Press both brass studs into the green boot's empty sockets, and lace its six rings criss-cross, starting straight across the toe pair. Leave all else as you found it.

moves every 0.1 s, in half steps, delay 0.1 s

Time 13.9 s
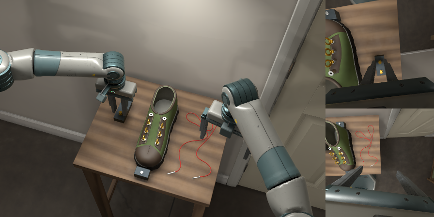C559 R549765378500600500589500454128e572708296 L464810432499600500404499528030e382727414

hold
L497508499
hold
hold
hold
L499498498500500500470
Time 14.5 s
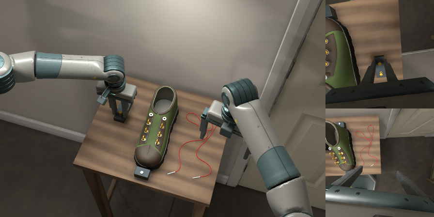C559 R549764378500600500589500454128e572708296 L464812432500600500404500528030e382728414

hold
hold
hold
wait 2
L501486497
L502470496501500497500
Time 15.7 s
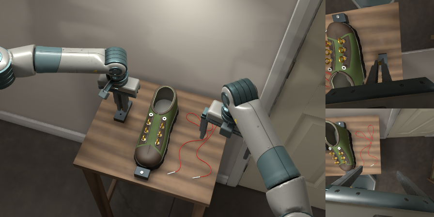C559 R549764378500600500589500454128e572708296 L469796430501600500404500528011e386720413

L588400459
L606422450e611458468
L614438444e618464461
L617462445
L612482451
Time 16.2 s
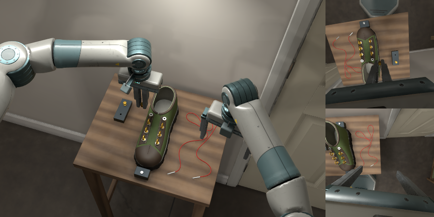C559 R549765378500600500589500454128e572708296 L490780421500600500404500528011e406711407

L591510463
L567530474
L538542484
L517540493
L503528498
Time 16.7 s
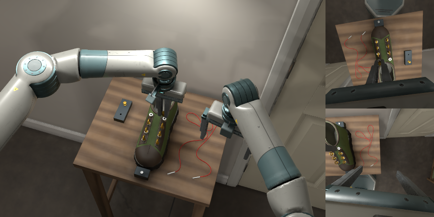C559 R549765378500600500589500454128e572708296 L504785415500600500404500528011e419714402

hold
hold
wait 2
L496500498
L496502498
L496506498
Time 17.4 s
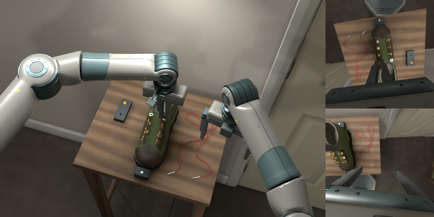C559 R549765378500600500589500454128e572708296 L504787415500600500404500528011e419715402

L497510499
L497516499
L497520499
L497522499
L496522498
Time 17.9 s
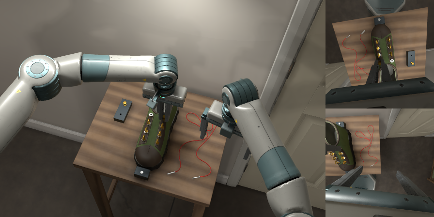C559 R549764378500600500589500454128e572708296 L504790415500600500404500528011e419717402

L496524498
hold
hold
L496510498
L496500498
L496496498
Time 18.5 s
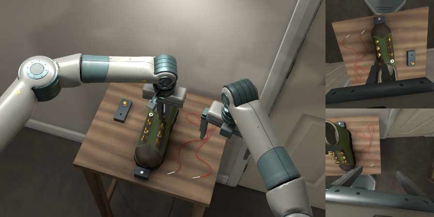C559 R549765377500600500589500454128e572708296 L504790416501600501404500528011e420717402

L496496498500500500517
hold
hold
hold
hold
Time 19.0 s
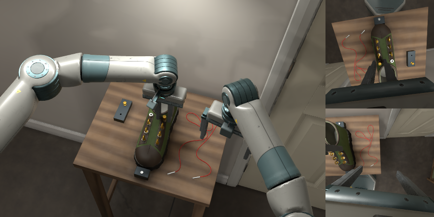C559 R549764378500600500589500454128e572708296 L504790415500600500404500528028e419717402

hold
L497486499
L494474499500500500503
L482462510
L462460523
L435468544
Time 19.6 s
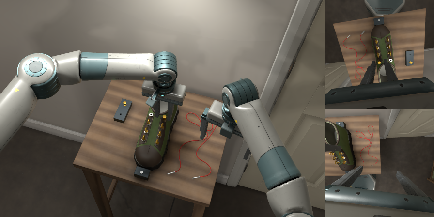C559 R549765377500600500589500454128e572708296 L502785417500600501404500528031e417714403

L412480562
L396490575
L391500579
L398522574
L405546567
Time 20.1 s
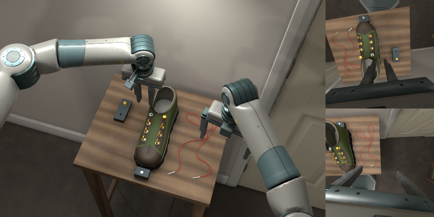C559 R549764378500600500589500454128e572708296 L484784431501600500404500528031e400714410

L415574560
L422592553
L435592544
L446580534
L466552521500502500500
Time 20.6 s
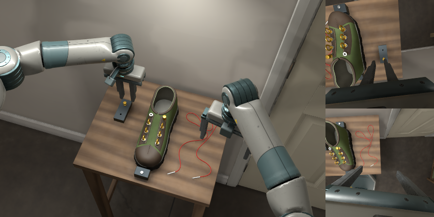C559 R549765378500600500589500454128e572708296 L469800441500600500404500528031e389723413

L481526511
L492508503
L497500499500500500500
hold
hold
L499510498
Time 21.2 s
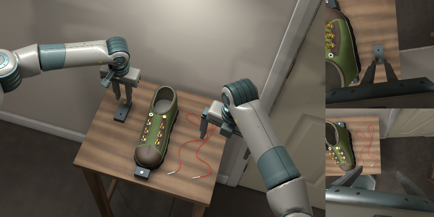C559 R549765378500600500589500454128e572708296 L467804443500600500404500529031e387725413

L499524498
L499536498
L499540498
L497534499
L496528498
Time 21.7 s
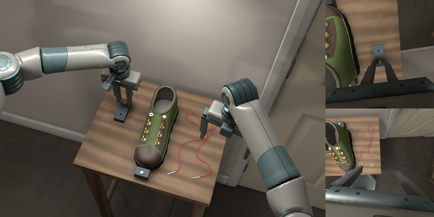C559 R549765378500600500589500454128e572708296 L467810443500600500404500529031e388729413

L496516498
hold
hold
hold
L499498498500498500469
hold
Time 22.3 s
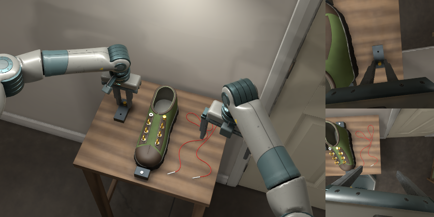C559 R549765378500600500589500454128e572708296 L467812443500600500404500529031e388730413

hold
hold
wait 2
L499488498
L501472497
L508444490e509466499
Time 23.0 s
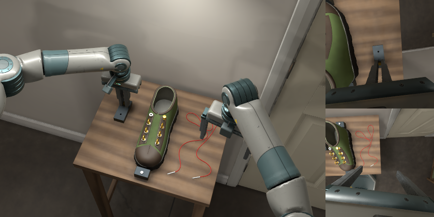C559 R549765378500600500589500454128e572708296 L467811443500600500404500528010e388729413

L513420484
L522396473
L530382465
L540382451
L548392439
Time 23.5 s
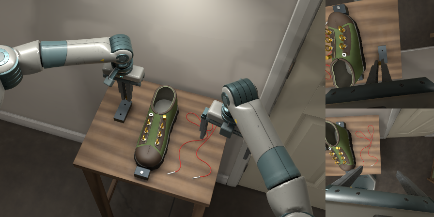C559 R549765378500600500589500454128e572708296 L472792438500600500404500528010e390718413

L558414422
L566434412
L574460416
L575484429
L566512451
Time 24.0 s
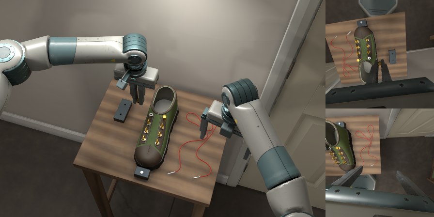C559 R549764377500600500589500454128e572708296 L485779423500600500404500528010e401711409

L552530470
L529540485
L513538494
L501526497
hold
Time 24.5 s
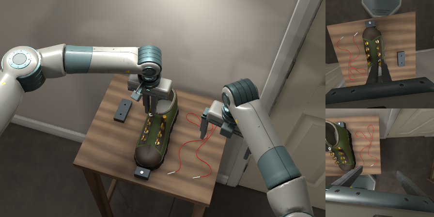C559 R549765378500600500589500454128e572708296 L492786419500600500404500528010e408715407

hold
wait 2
L497500499
L497502499
L497508499
L497512499
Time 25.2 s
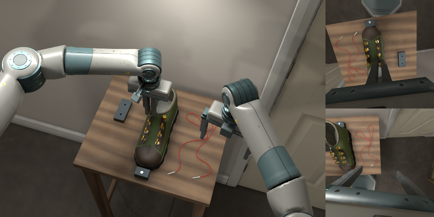C559 R549765378500600500589500454128e572708296 L492787419500600500404500528010e408715407

L497516499
L497520499
L496522498
L496524498
hold
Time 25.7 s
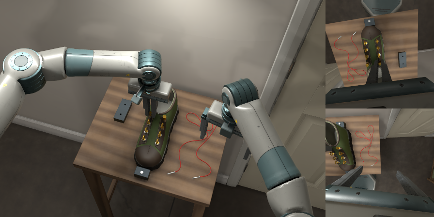C559 R549764377500600500589500454128e572708296 L493789419500600500404500528010e408717407

hold
hold
hold
L497510499
L497500499
L497498499
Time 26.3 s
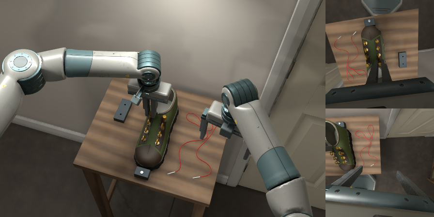C559 R549765377500600500589500454128e572708296 L492790419500600500404500528010e408717407

L497498499500500500517
hold
hold
hold
L498496497
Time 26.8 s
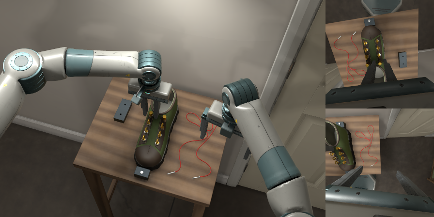C559 R549765378500600500589500454128e572708296 L493790419500600500404500528027e408717407

hold
hold
R480522499500512500460 L497486499
R460546501500526500460 L496472498
R435578501500542500460 L491460494495492496500
R419596502500552500468 L485456488488480493500
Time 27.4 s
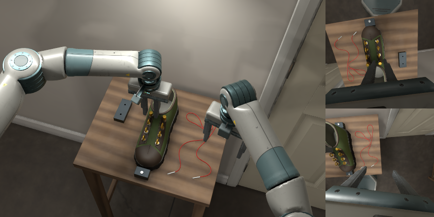C559 R546769378500600500585500447088e572710297 L493787419500600500404500528027e407715407

R409610501500560500500 L475462481474458486500e446498517
R406614504500562500500 L466472472462440480500
R405614502500564500500 L458480466453424474500
R406614501500562500500 L455482463446416471500
R412612499500558500500 L455480463445414469500
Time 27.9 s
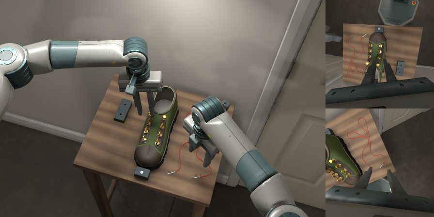C559 R529791378500600499557499418056e569721305 L487781414515597482401514493027e390718413

R422606500501552502500e475556541 L454480464443412469500
R442592501501538502500 L455480465443412469500
R463572499503524501500 L454480468443412469500
R482546498502512499500 L455478470443412469500e336550486
R492524498 L456478474444414471500
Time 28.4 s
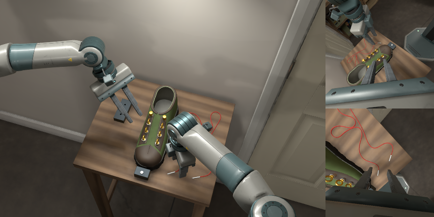C559 R516810379500600500531500405056e565730310 L479778408551580468429518432027e357729414

L460478477450422473500
L466482482458436478500
L478486486472458483500
L490492492484478491500
hold
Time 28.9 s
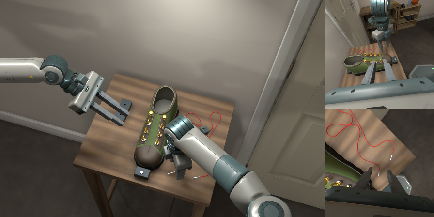C559 R515812379501600500529500404056e565731311 L472775405576561477470502405027e336733409

hold
hold
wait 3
R499496496 L501500497
hold
hold
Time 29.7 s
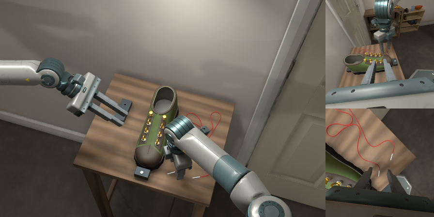C559 R515812379500600500529500404056e565731311 L472775404577560477472500404027e336733409

hold
hold
R501504497500500500480
R500508500
R500516500500498500500
R500518500
